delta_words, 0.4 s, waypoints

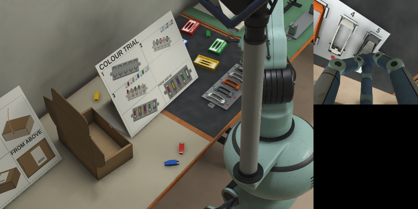R 371 1280 1496, -1 100 1, 62 0 79, 0, tips 0 -3 146, 5 4 146, -4 5 146. Base. Camera 2131, 0 71 70, 100 0 0

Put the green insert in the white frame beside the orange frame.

R left 2 up 12 away 4 ccw 2 open 46t500524479i470482467m532480466
